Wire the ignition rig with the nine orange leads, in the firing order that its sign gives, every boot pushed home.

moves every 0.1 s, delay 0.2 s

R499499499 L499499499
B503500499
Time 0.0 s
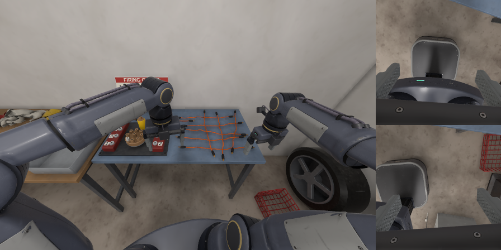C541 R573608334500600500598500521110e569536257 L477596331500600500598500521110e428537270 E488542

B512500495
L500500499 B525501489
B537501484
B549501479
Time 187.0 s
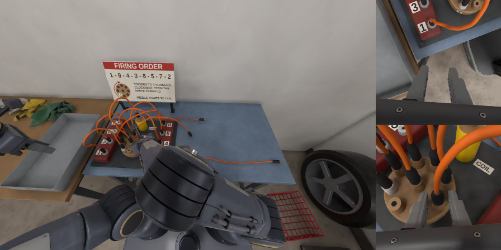C552 R434647338453571553574499567028e494549264 L377599303510598518588500452028e401554221 E503553

hold
R504496497
R507491494
R510482489
R514475484
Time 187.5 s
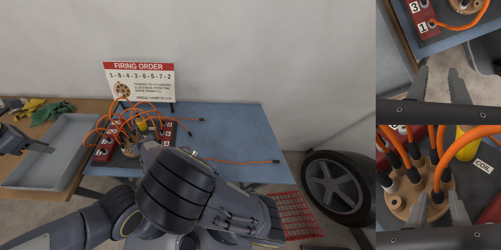C552 R435647338453571553574499567028e494549263 L377599303510598518588500452028e401554221 E503553

R518469479
R521465477
R522464477
R522463476e553476498 L502500500
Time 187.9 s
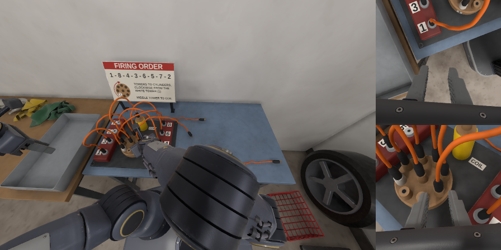C552 R440636331453571553574499567028e505541260 L377599303510598518588500452028e401554221 E503553

R524464478e555480501 L508501499500498500500
R526466482 L516502498500496500500
R534473488498501499500 L530504497500492500500
R543480496497502498500 L542507496500489500500
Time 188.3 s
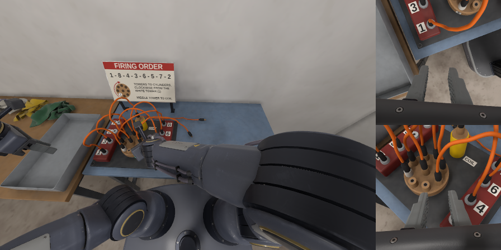C552 R450621322453571553574499567028e526531258 L379599303510598518589500453028e402554221 E503553

R554489507496503497500 L554509495500485500500
R562496514496504496500 L561510496500483500500e516502483
R567500517495504496500 L564510498500483500500e514500488
R568501517494505495500 L564509502500483499500e512495497
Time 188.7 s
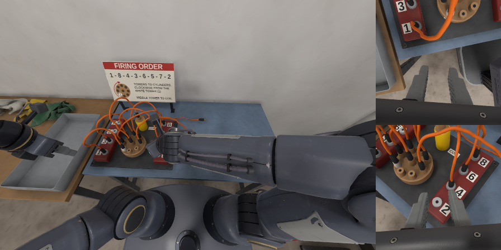C552 R468614321457574551576500565028e549528260 L397602301506598519595500470028e407554215 E503553

R569501513494505495500 L563506509500483499500e510487508
R569501507495504495500 L562504515500483499500e508481521
R572501500495504496500 L563502521500482499500e506475533
R571502494494504496500 L561500525500482499500
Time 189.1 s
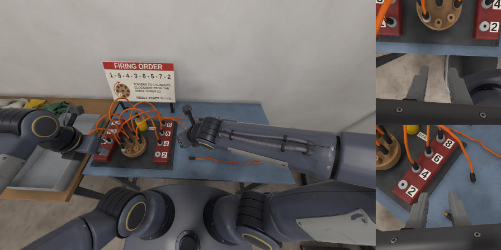C552 R496614327465581548580500560028e569530258 L423606303501598520600501494028e413552213 E503553

R571501490494505496500 L561499528500482499500
R571501489494505495500 L561499528500483499500
R571501489494505495500e532526464 L560499528500483499500
R572501488494504496500e527527465 L561499529501483499500
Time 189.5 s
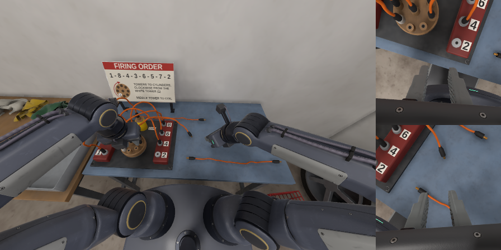C552 R525615324472586543584500555028e587537244 L447606313495598519598501520028e415540230 E503553

R571501488494504496500e521526467 L559503529501483499500
R572501488494505495500e513522469 L557508529500482499500
R571501485493505495500e508521471 L550517531500482499500
R568500481493505496500e505519473 L541526532501483499500
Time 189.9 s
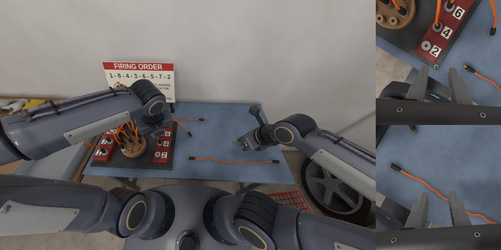C552 R554616319478590537587501550028e599548229 L471607325491598518590501544028e419533259 E503553

R566500474493505496500e502519471 L534536534501483499500
R564500468494505495500e499519470 L530543535501482499500
R561500463494505495500e496519470 L527547536500482500500
R559500460493505496500e494517473 L526549536501483500500
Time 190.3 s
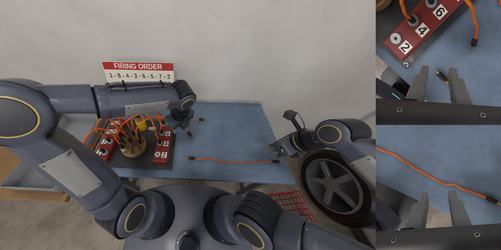C552 R582616310484594529590501544028e601557216 L488619338487598514576500565028e430535288 E503553

R552500463493504497500 L524549536501483499500
R545500467494504497500 L523548534501484499500
R533499476496503497500 L518543530501486500500
R522499484497502497500 L514536523501490500500
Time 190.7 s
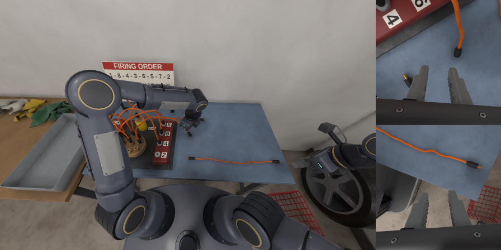C552 R604616294489597522592501539028e599565205 L499640352484598510557501582028e446544309 E503553

R511499492 L507526516501493500500
L503517509
L500507503
L499502500
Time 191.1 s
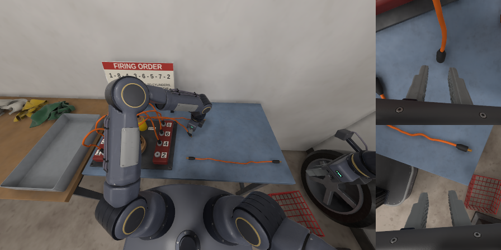C552 R612616288492598519593500537028e597566202 L504653360483598508546501589028e457554320 E503553

hold
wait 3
R498498499 L498499500
L497499500500499500500
hold
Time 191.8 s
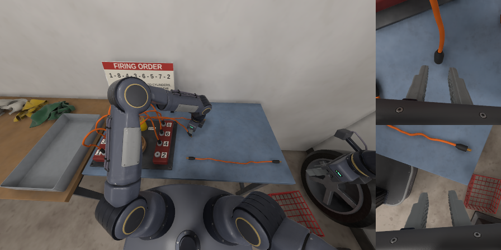C552 R612616289492598519593500537028e597566202 L504654361483598509546500589028e458555321 E503553

hold
hold
L499509500
L498519500
L496527501500500499500
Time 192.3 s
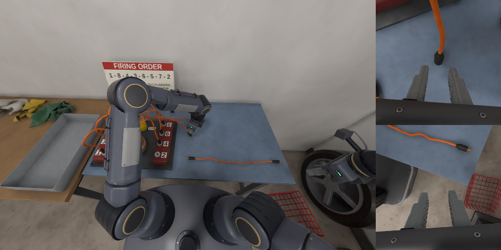C552 R612616289492598519593500537028e597566202 L504654361483598509545500589028e458555321 E503553

L494528502
L493523502
L494514502
hold
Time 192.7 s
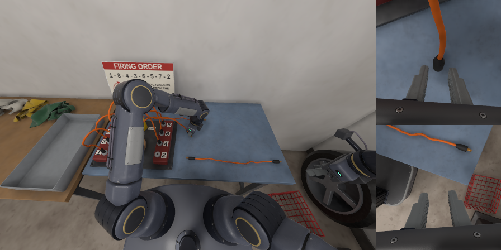C552 R612616289492598519593500537028e597566202 L502664362483598509545500589028e459559324 E503553

L498501500
hold
hold
L499499499500500500472
hold
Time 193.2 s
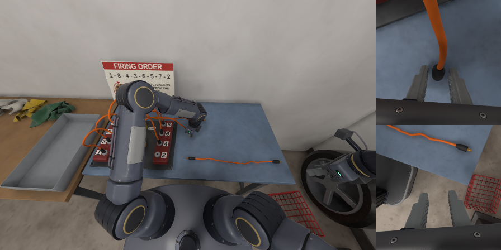C552 R612616289492598519593500537028e597566202 L501668363483598509545500589028e460561325 E503553

hold
hold
hold
hold
hold
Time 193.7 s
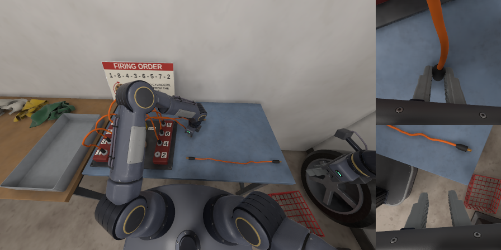C552 R612616289492598519593500537028e597566202 L501668363483598509545500589016e460561325 E503553

hold
L499494499
L498486498
L494474494500503500500
L489464490500506500500
L484451486500509500500
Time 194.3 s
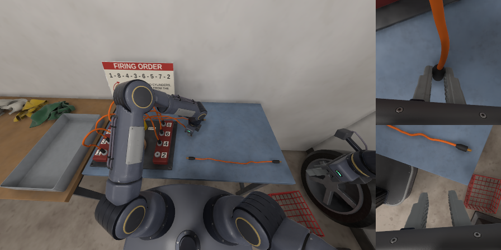C552 R612616289492598519593500537028e597566202 L501665362483598509545500589016e459559324 E503553

L479444483500510500500e466470470
L476441480500512500500
L473440479499513501500
L473438478499514501500
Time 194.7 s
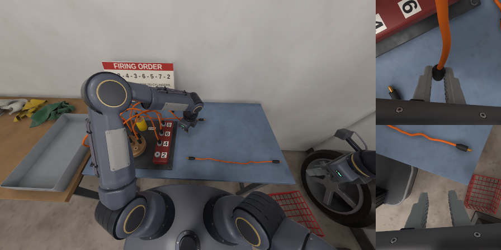C552 R612616289492598519593500537028e597566202 L494644357485598512557499582016e448548314 E503553

L473438478499514500500
L473438478500514500500
L473439478500514500500
L472444476500515501500
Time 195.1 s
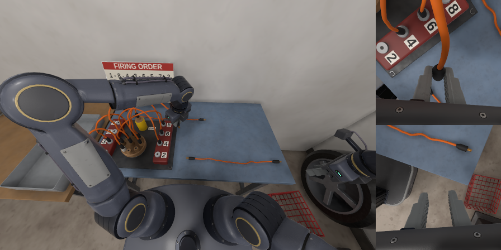C552 R612616289492598519593500537028e597566202 L483619348487598514572500569016e434538296 E503553

L468448474500518501500
L463459470500521501500
L458468466500524500500
L453479461500528501500
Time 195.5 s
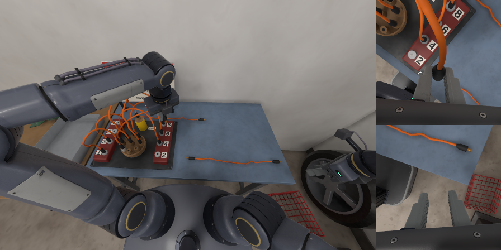C552 R612616289492598519593500537028e597566202 L471597338491598517587500550016e423533275 E503553

L451485459500530501500
L449489459501531501500
L446491462501531500500
L446495473502528500500
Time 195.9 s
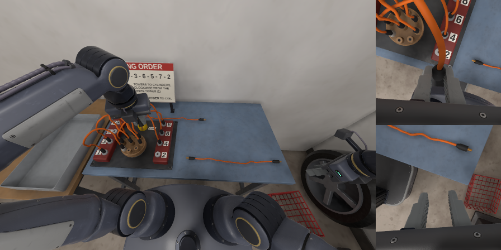C552 R612616289492598519593500537028e597566202 L452588322498598521599500512016e417535245 E503553

L443499487503526500500
L439504502504524500500
L438507514505521500500
L436510521505520499500
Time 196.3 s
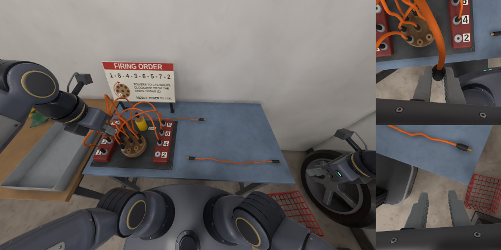C552 R612616289492598519593500537028e597566203 L429587313508597524596499472016e415543224 E503553

L436511524505519499500
L436511525505518498500
L439510524505517498500
L446509521505515498500
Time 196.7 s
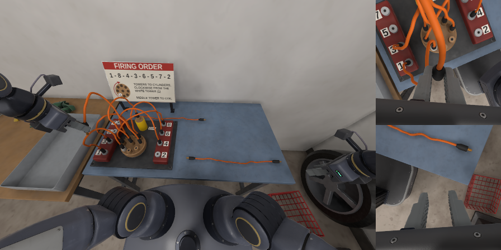C552 R612616289492598519593500537028e597566202 L404590320519595527584498446016e412543228 E503553

L454508518504513499500e519479563
L458507517503512499500e531478586
L462510517503511499500e526490598
L464516518504510497500e507509594
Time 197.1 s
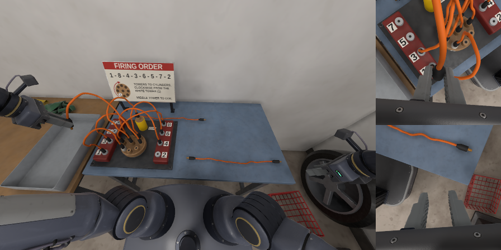C552 R612616289493598519593500537028e597566203 L383594328529592527571499430016e415535248 E503553

L468519519505510496500
L471531520506510493500
L475544523508510491500
L482554524508508489500
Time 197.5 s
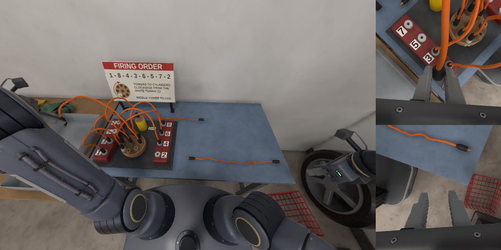C552 R612616289493598519593500537028e597566202 L369600335537589527559500420016e419537284 E503553

L487559524508507489500
L492560522507506489500e466548528
L494557519506504491500e471547523
L500553515505503493500e479540518
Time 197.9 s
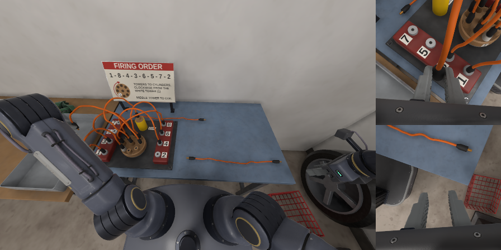C552 R612616289492598519593500537028e597566202 L362623345554578530549500413016e404555302 E503553

L506545513503502496500
L517533513501501498500
L527522515
L536512517
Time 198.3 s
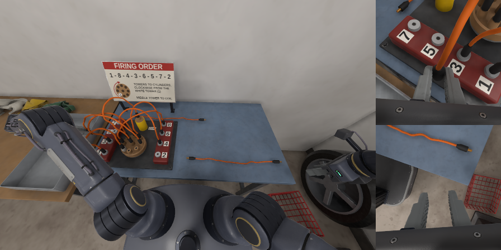C552 R612616289493598519593500537028e597566202 L363644352563571532545500411016e395572310 E503553

L539505519
L536501518
L529500514e518489506
L519500509e513494505
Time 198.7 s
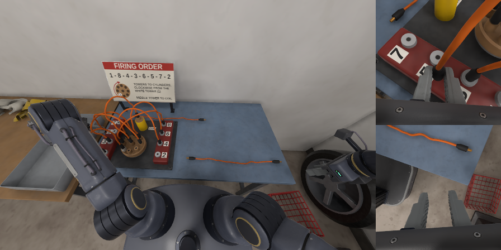C552 R612616289493598519593500537028e597566202 L378649359563571532545500411016e401569314 E503553

L511499505
L505499502
hold
hold
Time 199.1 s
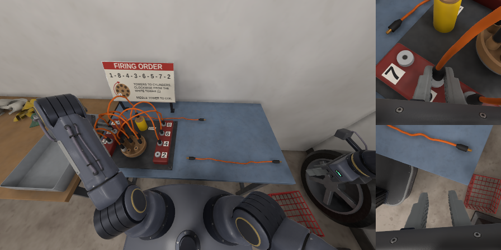C552 R612616289493598519593500537028e597566202 L385649363563571532545500411016e407565316 E503553

hold
hold
hold
L501500499
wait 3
L499502500501499500500
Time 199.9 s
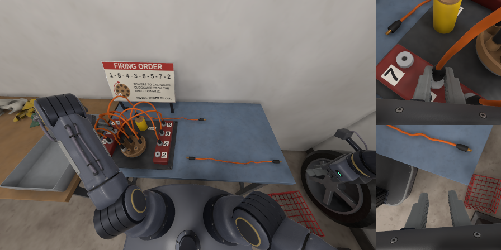C552 R612616289493598519593500537028e597566202 L385649363563571532545500411016e407565316 E503553

L498505501502499500500
L499507500
L500507500
L500509499
L500511499499500501500
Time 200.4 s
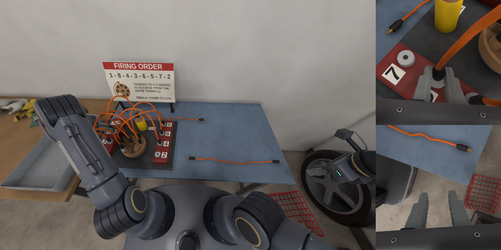C552 R612616289493598519593500537028e597566202 L385651363563570533545502411016e406566316 E503553

L500508500
hold
hold
L500508499
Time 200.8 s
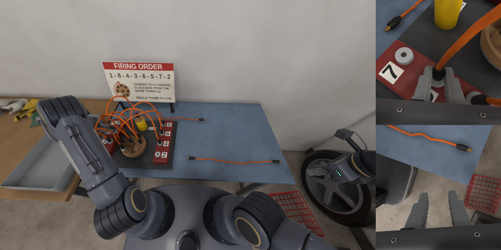C552 R612616289493598519593500537028e597566202 L385654364563571533545502411016e406568317 E503553

L500513500499499502500
L500516500
L500518500
L500519500498500502500
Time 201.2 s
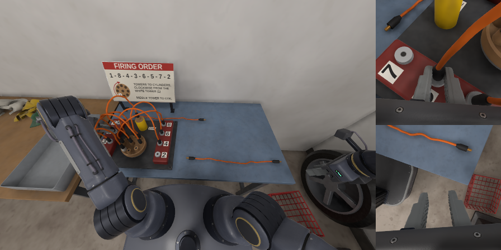C552 R612616289492598519593500537028e597566203 L385655364563570533545502411016e405568317 E503553

L500514500
L500508500498500501500
L500502500499500500500
L500499500
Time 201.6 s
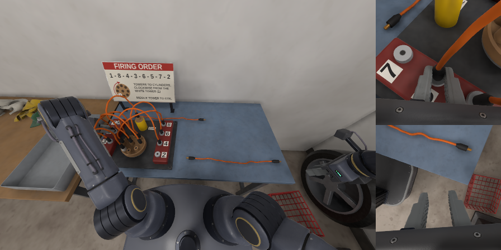C552 R612616289492598519593500537028e597566203 L384656364563570534545502411016e404569318 E503553

L500497500500500500500
hold
hold
L500498500500499500512e502501503
L500499500
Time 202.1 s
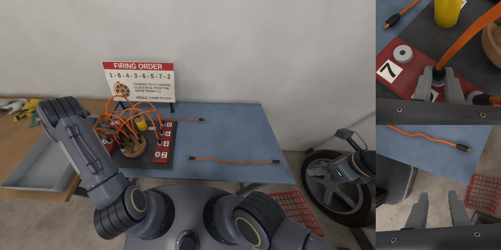C552 R612616289493598519593500537028e597566202 L385655363563571533545501411016e405568317 E503553

hold
hold
hold
hold
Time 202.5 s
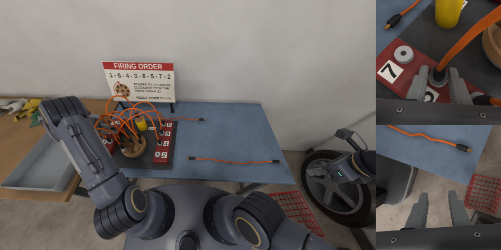C552 R612616289493598519593500537028e597566202 L385655364563571533546501411028e406568317 E503553

hold
R495502504499498500508 L497496497
R488505510497495499500 L493491495
R478510519495491497500e510486524 L487484492
R470513528493488496500e511478537 L483477490
R461517536491484495500e507466555 L478470488
